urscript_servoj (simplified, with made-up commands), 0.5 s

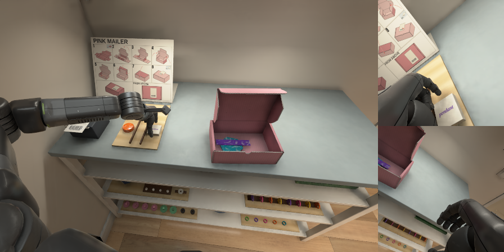R joints 76 94 -66 135 73 -61 37, 368 -327 1051, 8 2 -100, 98 18 8, 44, tips 15 17 124, 21 77 126, 4 76 125, -12 77 122, -27 79 109. L joints 80 70 -96 109 45 -60 73, 484 369 894, 0 0 -100, -95 -31 1, 46, tips 15 -5 124, 15 -88 125, 7 -43 74, -10 -40 66, -21 -39 59. Torso joints 317. Base. Head 23 44. Camera 78 32 1411, 65 28 -71, 38 -92 -1
right: servoj([1.3326, 1.6359, -1.1557, 2.3635, 1.2754, -1.0564, 0.6532])
right: rq_move(138)
right: set_thumb([0.015, 0.017, 0.124])
right: set_index([0.021, 0.077, 0.126])
right: set_middle([0.004, 0.076, 0.125])
right: set_ring([-0.012, 0.077, 0.122])
right: set_little([-0.027, 0.079, 0.109])
left: servoj([1.3916, 1.2206, -1.6709, 1.8951, 0.7781, -1.0416, 1.2677])
left: rq_move(132)
left: set_thumb([0.015, -0.005, 0.124])
left: set_index([0.015, -0.088, 0.125])
left: set_middle([0.007, -0.043, 0.074])
left: set_ring([-0.010, -0.040, 0.066])
left: set_little([-0.021, -0.039, 0.059])
set_torso([0.317])
set_base([0.000, 0.000, 0.0000])
set_head([0.3953, 0.7690])

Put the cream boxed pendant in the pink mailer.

right: rq_move(136)
right: set_ring([-0.012, 0.076, 0.121])
left: servoj([1.3672, 1.2119, -1.6758, 1.8848, 0.7506, -1.0232, 1.2872])
left: rq_move(147)
left: set_thumb([0.015, -0.010, 0.124])
left: set_index([0.015, -0.082, 0.125])
